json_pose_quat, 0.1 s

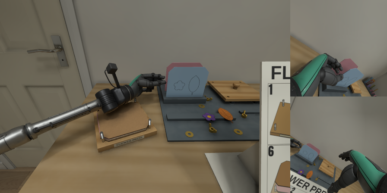R 449 -341 337, 43 0 -90, 90 0 43, 96, tips 15 -12 123, 21 106 124, 4 106 125, -13 107 122, -28 104 102. L 706 -73 105, 6 -100 1, -100 -6 -1, 7, tips 15 -36 125, 24 -58 125, 6 -58 125, -10 -40 66, -22 -39 59. Base. Head -1 13. Camera 238 -2 319, 85 -1 -52, -1 -100 0
{"right": {"position": [0.449, -0.341, 0.337], "rotation": [0.155, 0.691, 0.689, 0.153], "gripper": 0.096, "thumb": [0.015, -0.012, 0.123], "index": [0.021, 0.106, 0.124], "middle": [0.004, 0.106, 0.125], "ring": [-0.013, 0.107, 0.122], "little": [-0.028, 0.104, 0.102]}, "left": {"position": [0.706, -0.073, 0.105], "rotation": [0.484, 0.511, -0.485, 0.518], "gripper": 0.007, "thumb": [0.015, -0.036, 0.125], "index": [0.024, -0.058, 0.125], "middle": [0.006, -0.058, 0.125], "ring": [-0.010, -0.040, 0.066], "little": [-0.022, -0.039, 0.059]}, "base": [0.000, 0.000, 0.000], "head": [-0.013, 0.225]}

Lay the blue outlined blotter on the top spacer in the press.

{"left": {"position": [0.708, -0.088, 0.098], "rotation": [0.482, 0.514, -0.478, 0.524], "index": [0.024, -0.057, 0.126], "middle": [0.006, -0.057, 0.125], "little": [-0.021, -0.039, 0.060]}}
